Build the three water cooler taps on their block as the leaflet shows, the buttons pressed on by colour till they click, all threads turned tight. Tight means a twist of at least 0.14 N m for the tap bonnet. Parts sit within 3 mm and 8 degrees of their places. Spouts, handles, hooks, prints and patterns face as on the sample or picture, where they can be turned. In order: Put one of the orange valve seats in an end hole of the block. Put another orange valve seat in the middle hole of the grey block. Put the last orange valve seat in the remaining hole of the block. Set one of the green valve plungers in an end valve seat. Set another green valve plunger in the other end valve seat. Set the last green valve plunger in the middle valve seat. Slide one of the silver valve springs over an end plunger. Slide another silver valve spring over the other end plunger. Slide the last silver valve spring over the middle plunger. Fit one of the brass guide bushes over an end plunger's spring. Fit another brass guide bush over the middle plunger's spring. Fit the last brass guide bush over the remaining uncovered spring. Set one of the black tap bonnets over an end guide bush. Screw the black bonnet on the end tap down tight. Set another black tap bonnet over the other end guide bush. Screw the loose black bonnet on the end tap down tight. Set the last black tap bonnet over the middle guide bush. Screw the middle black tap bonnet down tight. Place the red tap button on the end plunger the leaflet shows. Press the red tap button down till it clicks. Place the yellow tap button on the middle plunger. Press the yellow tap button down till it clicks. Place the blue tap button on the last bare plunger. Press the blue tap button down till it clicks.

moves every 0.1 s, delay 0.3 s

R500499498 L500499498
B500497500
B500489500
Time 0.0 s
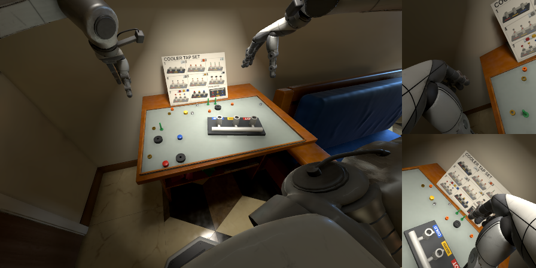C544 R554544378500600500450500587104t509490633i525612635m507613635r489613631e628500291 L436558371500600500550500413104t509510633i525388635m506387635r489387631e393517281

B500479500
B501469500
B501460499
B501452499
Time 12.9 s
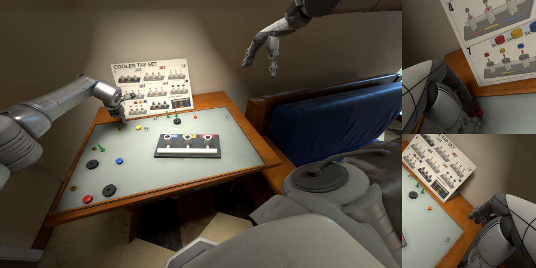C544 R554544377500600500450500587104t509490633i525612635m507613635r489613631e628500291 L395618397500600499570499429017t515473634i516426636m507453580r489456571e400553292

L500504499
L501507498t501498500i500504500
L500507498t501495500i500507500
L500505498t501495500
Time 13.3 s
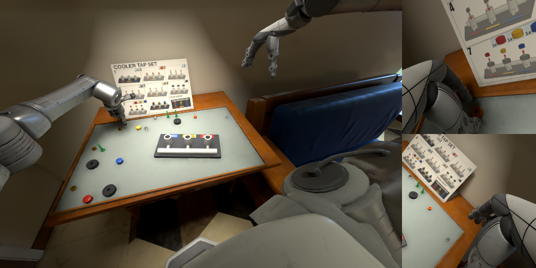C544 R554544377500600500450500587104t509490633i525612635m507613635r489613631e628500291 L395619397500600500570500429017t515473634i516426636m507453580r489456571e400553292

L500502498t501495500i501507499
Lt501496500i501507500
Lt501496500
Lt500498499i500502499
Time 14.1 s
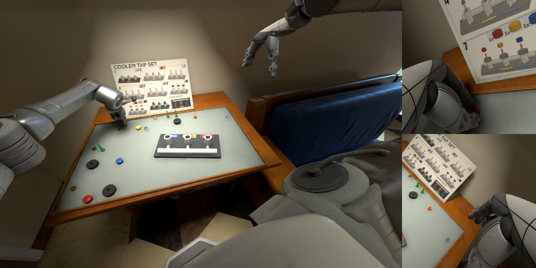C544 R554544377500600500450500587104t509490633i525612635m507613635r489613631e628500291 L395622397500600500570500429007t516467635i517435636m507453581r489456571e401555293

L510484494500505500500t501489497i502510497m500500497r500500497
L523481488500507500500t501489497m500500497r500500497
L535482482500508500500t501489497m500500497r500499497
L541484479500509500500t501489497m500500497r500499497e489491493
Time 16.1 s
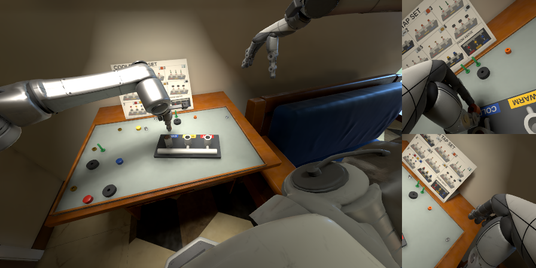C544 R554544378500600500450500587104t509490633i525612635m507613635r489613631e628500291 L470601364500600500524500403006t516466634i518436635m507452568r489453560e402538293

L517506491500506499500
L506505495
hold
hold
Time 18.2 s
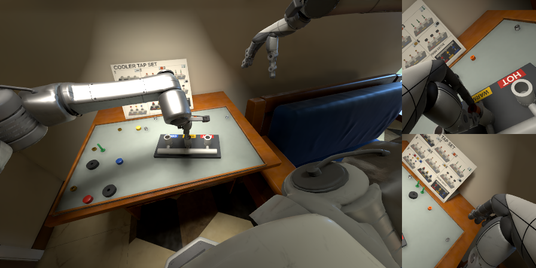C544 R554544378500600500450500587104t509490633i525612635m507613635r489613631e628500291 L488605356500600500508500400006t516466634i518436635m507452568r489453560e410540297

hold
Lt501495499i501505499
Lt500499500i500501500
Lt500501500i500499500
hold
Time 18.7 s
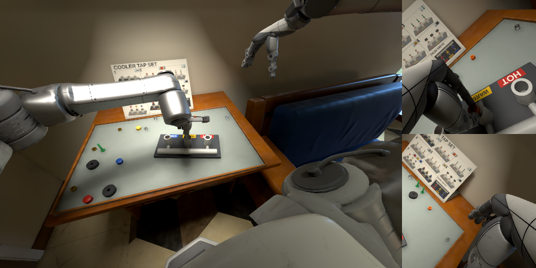C544 R554544378500600500450500587104t509490633i525612635m507613635r489613631e628500291 L488605356500600500508500400006t516466634i518436635m507452568r489453560e410540297

Lt500501500i500499500
Lt500501500
Lt499505500i499495500m500500501r500500501
Lt499506500i499492500m500500502r500502505
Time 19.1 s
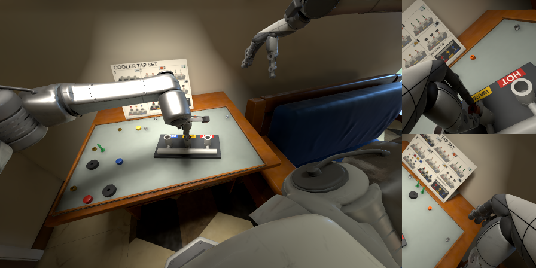C544 R554544378500600500450500587104t509490633i525612635m507613635r489613631e628500291 L488605356500600500508500400008t516467634i518434636m507452568r489453560e410540297

Lm500501508
Lt500501500m500501505r500501506
Lm499500507r500501506
Ri499500500m500493500r500499500 Lm499500502r500501505
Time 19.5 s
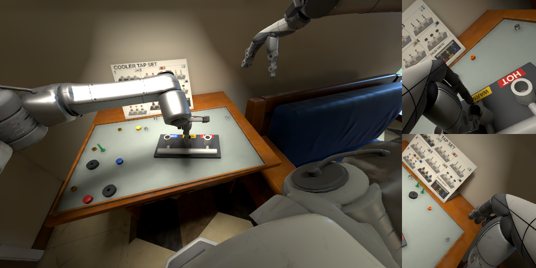C544 R554544378500600500450500587104t509490633i525612635m507613635r489613631e628500291 L488605356500600500508500400015t515471634i517430636m507452568r489454561e410540297

Ri496500500m499472494r499479500 Lm500500502r500501504
Ri493500500m499446474r499445485 Lm500500502
Ri493500499m500445451r500437458
Rr501456444 Lm500500502
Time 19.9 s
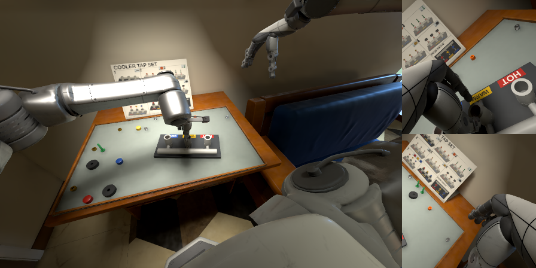C544 R554544378500600500450500587104t509490633i525612635m507611635r489613631e628500291 L488605356500600500508500400017t515473634i517425636m507453576r489456569e410540297

Ri498502499r502484457 Lm500500502
Lm500500502
Rm500499494r501500494 Lm500500502
R499500499t501504501i499500500 L498498498
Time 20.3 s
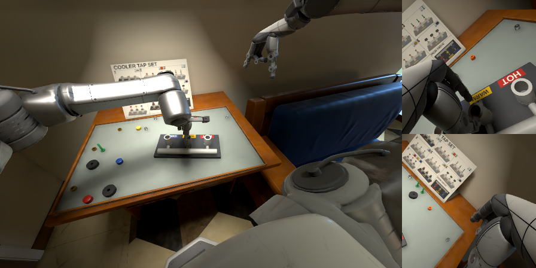C544 R554544378500600500450500587073t509490633i517609635m506549591r488545592e628500291 L488605356500600500508500400017t515473634i517425636m507453578r489456571e410540297

R493507502500498500500t501507501i500496500 L492493495
R486515507500497500500t502510500i500493500 L484486490500499500500
R477524512500496500500t502510500i500491500 L472482484500498500500
R471531516500494500500t502510500i500490500 L463480479500498500500e467491480
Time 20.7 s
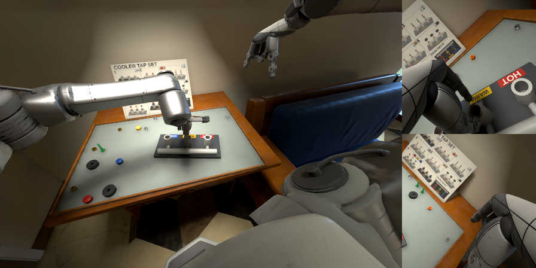C544 R554545378500600500450500587071t509491633i516609635m506547582r490543572e628500291 L488605355500600500508500400017t515473634i517425636m507453580r489456571e410540297

R467535518501494500500t502510500i500490500 L458479477500498500500
R468537519501494500500t502511500i500489500 L456480476499498500500
R468536518501494500500t502511500i500489500 L455481475499497500500
R467536517501494500500t502510500i500489500 L455482475
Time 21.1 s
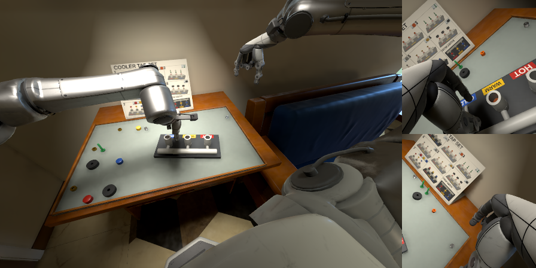C544 R545555383500600499445501583053t511503634i516599636m506546581r490543572e628511307 L477598349500600501511501401017t515473634i517425636m507453580r489456571e399535291

R467536517501494500500t502509500i500489500 L455483474499498500500
R467536517501494500500t501508500i500490500 L454483474499497501500
R467537518501493500500t501507500i500494500 L454483474
R468538518500493500500t499500500i500495499 L454483475499498500500
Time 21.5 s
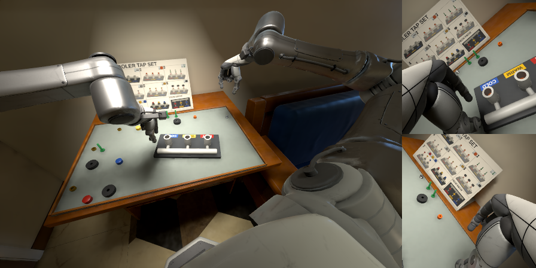C544 R531571392500600500437500578033t513516634i516585636m506546581r490543572e623541330 L458590339501600501514501401017t515473634i517425636m507453580r489456571e382530276

R469537518501494500500t501516496i502480494m500501498r500500497 L454484475500498500500
R469537518501494500500t500499500i500498500m500501500r499500500 L454484475500498500500
R469537518501494500500t500501501 L455485474499497500500
R470538518501494500500t500508498i500496499m500500499r500500499e471525513 L455485474499497500500
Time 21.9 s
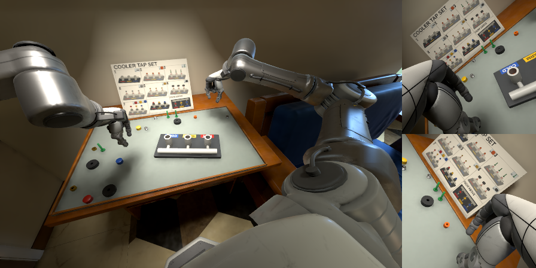C544 R516588400500600499430501571020t514524634i517576636m506546580r490543572e611558343 L439583328500600500517500402017t515473634i517425636m507453580r489456571e369527256

R472537517502494501500t500500501i499504501m501500500r501500500 L455486475
R476534514502494501500 L455487475500498500500
R484528510501495500500m500500501r500500501 L456489475500497500500
R492521505501496500500 L459491477
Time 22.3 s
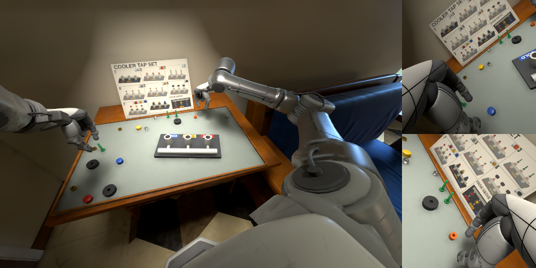C544 R503605408500600499424501565013t515529634i517570635m506547580r489543571e598571350 L419576317500600501521500402017t515473634i517425636m507453580r489456571e360525233

R498510502t500499500 L469496482499498500500
L480500488
L491501495500499501500
hold
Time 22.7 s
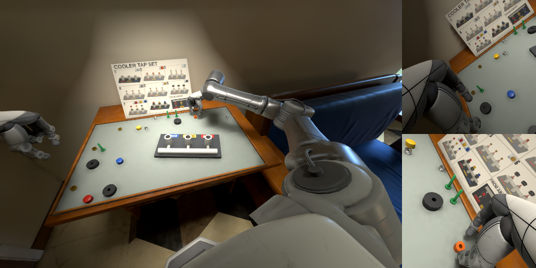C544 R495618413500600500419500558016t515528634i516574636m507547580r489543571e590578352 L400572307500600501524501403017t515473634i517425636m507453580r489456571e357525209

L500500499
hold
L501499499
hold
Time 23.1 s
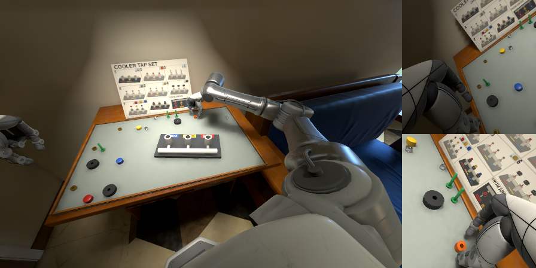C544 R495618414500600500419500558017t515528634i516574636m507547580r489543571e590579352 L394572304500600500525500403017t515473634i517425636m507453580r489456571e357525204

hold
R501498498
hold
hold
hold
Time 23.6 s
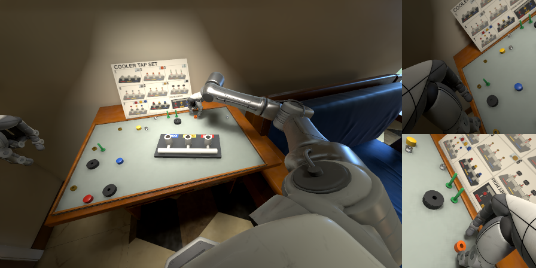C544 R495618414500600500419500558017t515528634i516574636m507547580r489543571e590579352 L394572304500600500525500403017t515473634i517425636m507453580r489456571e357525204

R500504500
R500509500t500502500i500497500
R500509499t501506500i500494500
R500506499i500493500
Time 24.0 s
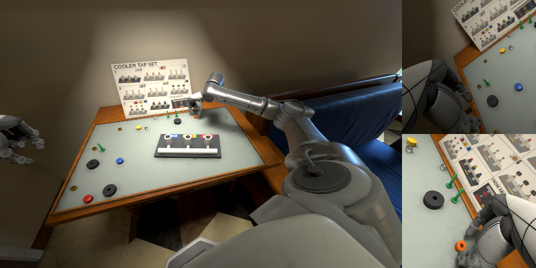C544 R495618413500600500419500558017t515528634i516574636m507547580r489543571e590579352 L394572304500600500525500403017t515473634i517425636m507453580r489456571e357525204

Rt501505500i501493500
Rt501504500i501493500
Rt501504500i501493500
Rt500503499i500495498
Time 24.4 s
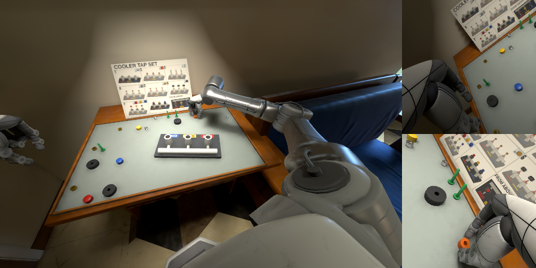C544 R495622414500600500419500558009t516533634i516568636m507547580r489543571e590580351 L394572304500600500525500403017t515473634i517425636m507453580r489456571e357525204

Rt501508497i501492496m500500498r500500498
Rt501513496i502489495m500500496r500500497
R500498498500499500500t501513496r500500497
R501490494500495500500t501512497m500500497r500500497
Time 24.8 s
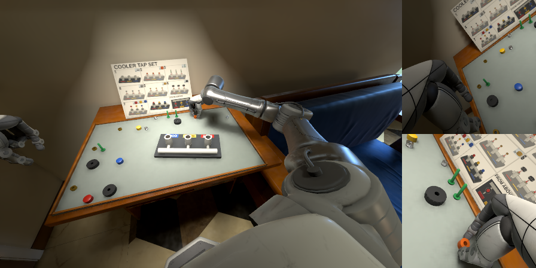C544 R495622414500600500419500558007t516533635i517564636m507547580r489543571e590581351 L394572304500600500525500403017t515473634i517425636m507453580r489456571e357525204

R503481488500491500500t501511497m500500497r500500497
R508476475500486500500t501511497m500500497r500500497
R512476461500483500500
R514477453500482500500t501511497m500500497r500501497
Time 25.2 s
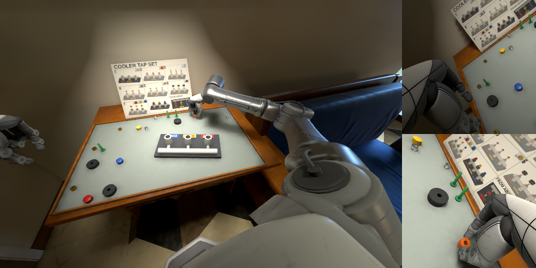C544 R495619412500600500416500554005t516534634i518564635m507547576r489543567e590579351 L394572304500600500525500403017t515473634i517425636m507453580r489456571e357525203

R514479451499482500500
R514481451498481500500t501511497m500500497r500501497
R514482450498481500500t501511497m500500497r500501498
R514483449499481500500
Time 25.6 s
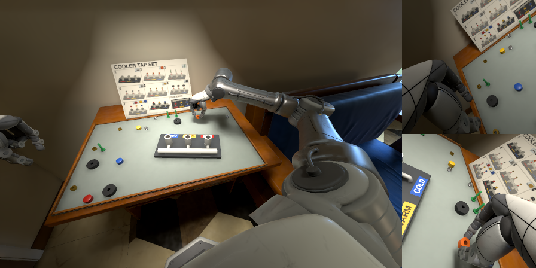C544 R500610395500600502405499531005t516534634i518564635m507547572r489544564e600572348 L394572304500600500525500403017t515473634i517425636m507453580r489456571e357525204

R514485449499481500500t501511497m500501498r500501499
R514488450498481499500
R514492454498482499500
R510499466498485500500
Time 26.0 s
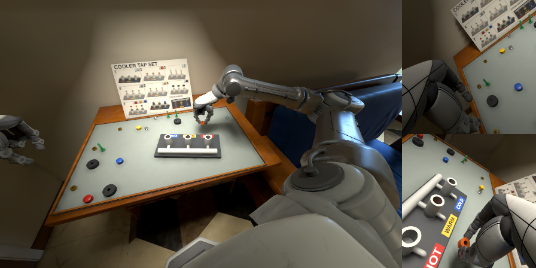C544 R506602374500600502400500504005t516534634i518564635m507548569r489545561e611564342 L394572304500600500525500403017t515473634i517425636m507453580r489456571e357525204

R506505479499488500500
R503505490499493500500
hold
R500499499
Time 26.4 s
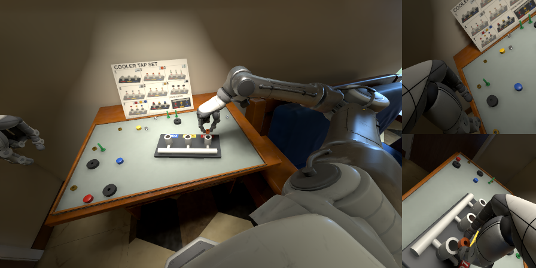C544 R511600357500600501402500479006t516534634i518564635m507549568r489546561e618557338 L394572304500600500525500403017t515473634i517425636m507453580r489456571e357525204

hold
R500500499
R499504498
R498507497
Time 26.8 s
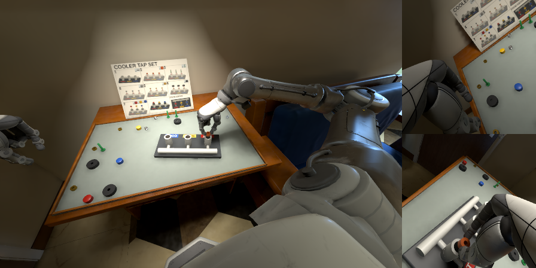C544 R511601356500600500403500475006t516534634i518564635m507549568r489546561e618558337 L394572304500600500525500403017t515473634i517425636m507453580r489456571e357525204

R499507497
R500505498
R500502499
hold
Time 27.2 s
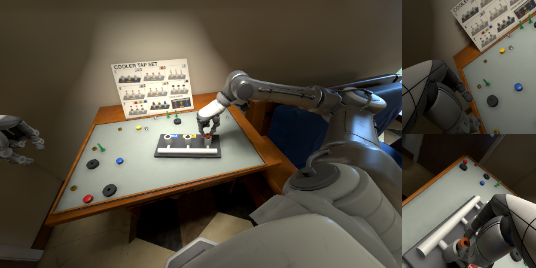C544 R511603355500600500403500475006t516534634i518564635m507549568r489546561e617559337 L394572304500600500525500403017t515473634i517425636m507453580r489456571e357525204

hold
R501500499
hold
R501499499
R501498500
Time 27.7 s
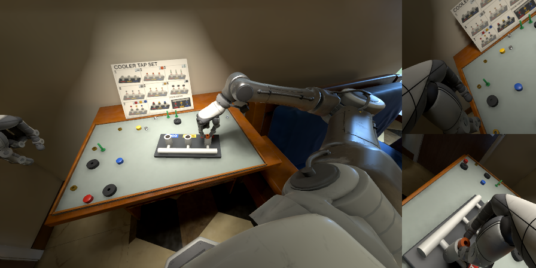C544 R511605355500600500403500475006t516534634i518564635m507549568r489546561e617560337 L394572304500600500525500403017t515473634i517425636m507453580r489456571e357525204

R502498500
R502500500
hold
hold
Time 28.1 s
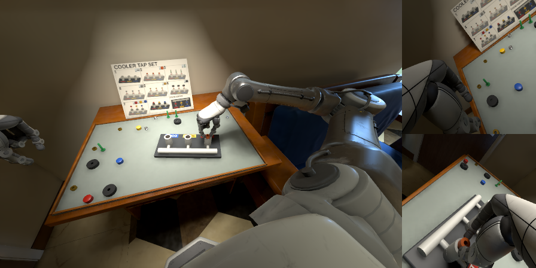C544 R511604355500600500403500475006t516534634i518564635m507549568r489546561e618560337 L394572304500600500525500403017t515473634i517425636m507453580r489456571e357525204

hold
Rt501506499i500495499
Rt500499500i500499500
Ri500501500
hold
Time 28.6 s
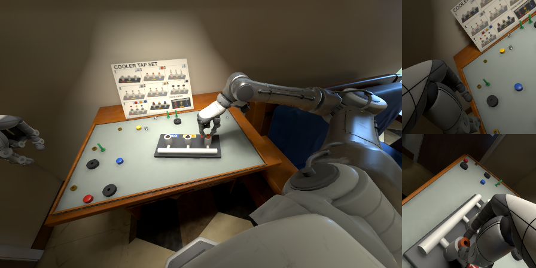C544 R511605355500600500403500475006t516534634i518564635m507549568r489546561e618560337 L394572304500600500525500403017t515473634i517425636m507453580r489456571e357525204

Rt500500499i500501500
Rt500499500i500501500
Rt499495500i500505500m500500501r500500501
Rt499494500i499507499m500501504r500498505
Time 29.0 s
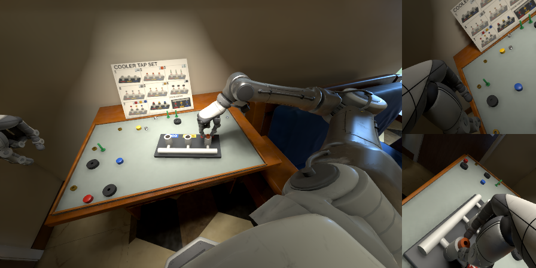C544 R511605355500600500403500475009t516533634i517566636m507549568r489546561e618560337 L394572304500600500525500403017t515473634i517425636m507453580r489456571e357525204

Rt499496500i499506500m500498507r500498507
Ri499504500m500499504r500498507
R499499500t500503500i499499500m500499508r500500506
R495495507500505500500t501505500i500495500r500500504
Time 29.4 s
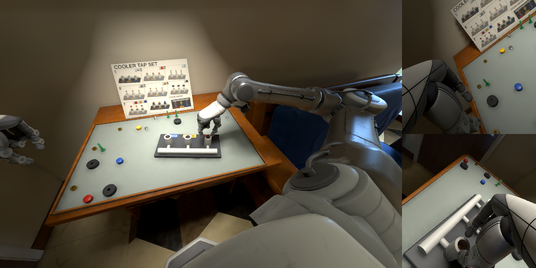C544 R511605355500600500403500475016t515528634i517571635m507549571r489544564e618560337 L394572304500600500525500403017t515473634i517425636m507453580r489456571e357525204

R489491515500510500500t501505500i500495500
R480491526500514500500t500502500i500498500
R473494535500518500500t501506499i501495499m500500499r500500499
R470497540501519500500t500501500i500499500m499500500r499500500
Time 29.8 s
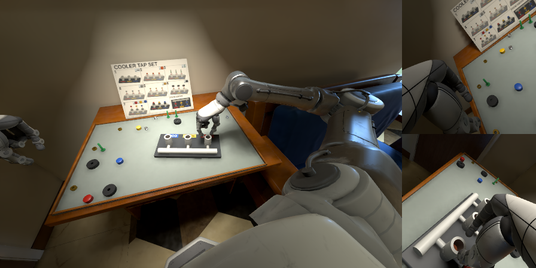C544 R510603358500600500402500480012t515530634i516571635m507547579r489543571e617560338 L394572304500600500525500403017t515473634i517425636m507453580r489456571e357525204

R469498542501519500500t500502499i500496499r500500499
R469499542501519500500t499498501i499502501m500500501r500500501
R469500542501519500500
R469502541502519500500
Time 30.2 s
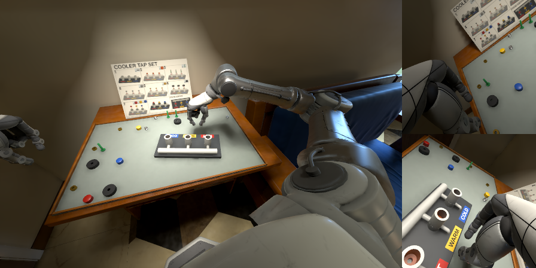C544 R498602373500600499400500506007t516534634i517567635m507547579r489543571e606565345 L394572304500600500525500403017t515473634i517425636m507453580r489456571e357525204

R469503541502520501500
R469504542502520501500
R469505542502519500500
R470507540502519500500
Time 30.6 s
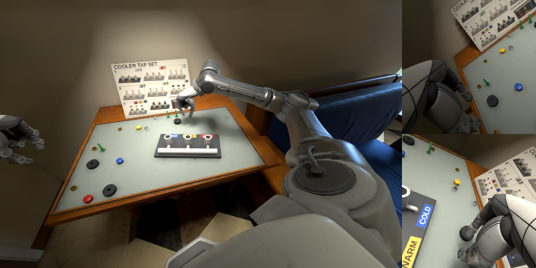C544 R484602392501600498406501534010t516532635i516569636m507547580r489543572e590571354 L394572304500600500525500403017t515473634i517425636m507453580r489456571e357525204

R474509535501519500500e458505508
R483512524501516500500e470506504
R491513513502512500500e482509500
R497508505502507500500e491507499
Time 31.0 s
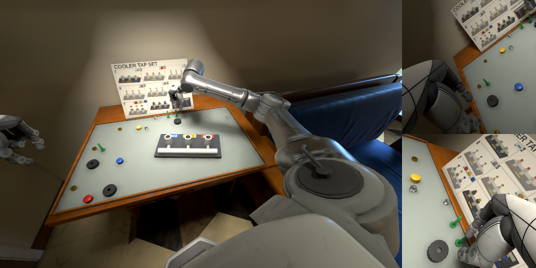C544 R470605410500600498420501560010t516532635i516569636m507547580r489543572e571575359 L394572304500600500525500403017t515473634i517425636m507453580r489456571e357525204

hold
hold
hold
hold
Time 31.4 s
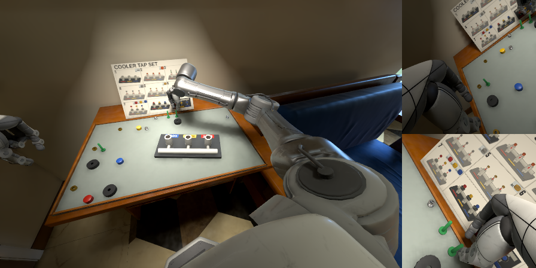C544 R466610416500600499430501571010t516532635i516569636m507547580r489543572e563577360 L394572304500600500525500403017t515473634i517425636m507453580r489456571e357525203

hold
R501506500
R501512500t501503500i501496500
R501513500t501506500i501493500
R501509499t501506500i501493500
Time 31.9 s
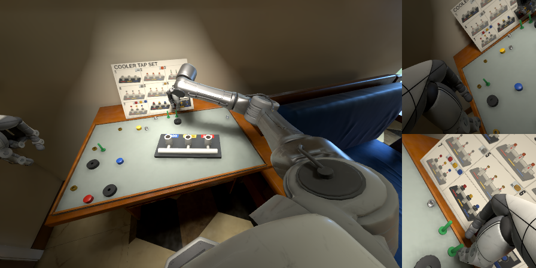C544 R466610416500600500430500571010t516532635i516569636m507547580r489543572e563577360 L394572304500600500525500403017t515473634i517425636m507453580r489456571e357525204

Rt501506500i501493500
Rt501505500i501493500
Rt501505500i501493499
Rt500504499i500494498r500500499
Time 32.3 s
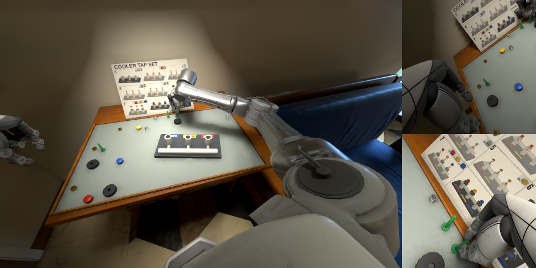C544 R467615416501600499430501571001t516538635i517563636m507547580r489543572e563580359 L394572304500600500525500403017t515473634i517425636m507453580r489456571e357525203

Rt501509496i501491496m500500498r500500497
Rt501513495i502488495m500500496
R501498499t501513495r500500497
R501490495500497500500t501512496m500500497r500500497
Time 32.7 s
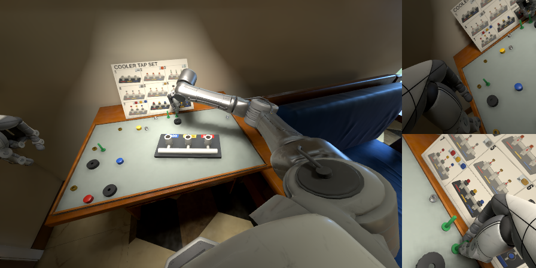C544 R466615416500600500430501571000t517539635i517560636m507547580r489543571e563580359 L394572304500600500525500403017t515473634i517425636m507453580r489456571e357525204

R500481488500494500500t501511496m500500497r500500497
R500476473500492500500t501511496m500500497r500500497
R501476459500490500500t501511496m500500497r500501497
R502478452500489500500t501511497m500500497r500501497
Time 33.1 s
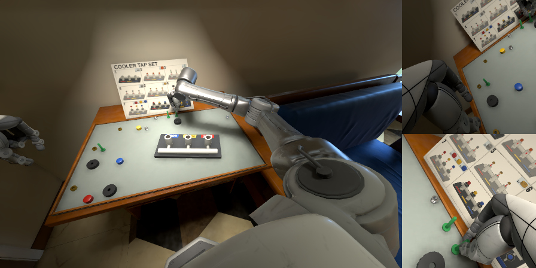C544 R467612414500600500428501569000t517540634i517559636m507547576r489544567e563579359 L394572304500600500525500403017t515473634i517425636m507453580r489456571e357525203

R501479450499489500500t501511497m500500497r500501497
R500481448499489500500t501511497m500500497r500501497
R500482448499489500500t501512496m500500497e509492500
R501484448499489500500t501512496m500501497r500501499
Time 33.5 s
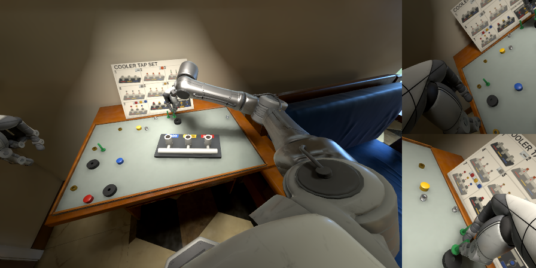C544 R467603397500600501418500558000t517540634i518559636m507547572r489544563e569576359 L394572304500600500525500403017t515473634i517425636m507453580r489456571e357525204

R501485447499488500500t501512496r500501499
R500488448499488500500t501511496
R500491452499489500500t501511496
R501499465499491500500t501511496
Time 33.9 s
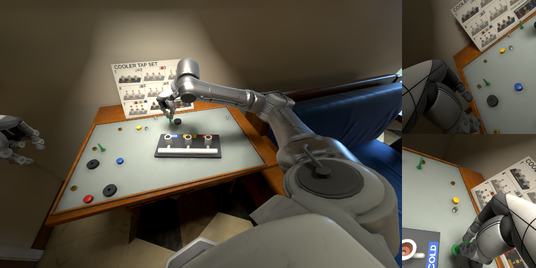C544 R467595375500600501410499543000t517540634i518559636m507548568r489546561e574573359 L394572304500600500525500403017t515473634i517425636m507453580r489456571e357525204

R501505479499493500500t501511497
R500505490t501511497
R500502496499498500500t501511497
Rt501512496
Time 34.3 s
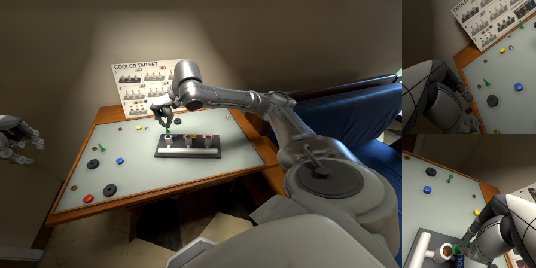C544 R467593357500600501404499529000t517540634i518559636m507549568r489546560e575572359 L394572304500600500525500403017t515473634i517425636m507453580r489456571e357525204

R501499499499500500500t501512496
Rt501512496
R501500500t501511496
R501503500t501511496
